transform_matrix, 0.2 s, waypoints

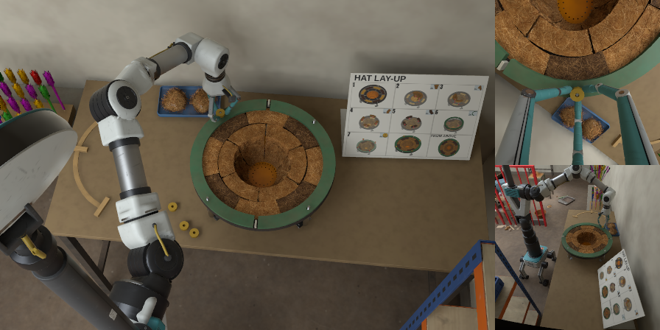R 109 -812 139, -1 0 -100, 91 42 -1, 24, tips 0 -19 199, 17 8 198, -15 10 198. Base. Camera -336 156 1748, 17 -44 -88, -95 -31 -2
matrix: -0.424 0.906 -0.006 0.109 0.906 0.424 -0.004 -0.812 -0.001 -0.007 -1.000 0.139; gripper: 0.024; thumb: 0.000 -0.019 0.199; index: 0.017 0.008 0.198; middle: -0.015 0.010 0.198
base: 0.000 0.000 0.000

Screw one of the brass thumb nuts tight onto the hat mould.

matrix: 0.215 0.977 -0.001 0.110 0.977 -0.215 -0.008 -0.812 -0.008 0.001 -1.000 0.139; gripper: 0.009; thumb: 0.000 -0.013 0.197; index: 0.007 0.004 0.196; middle: -0.007 0.005 0.196
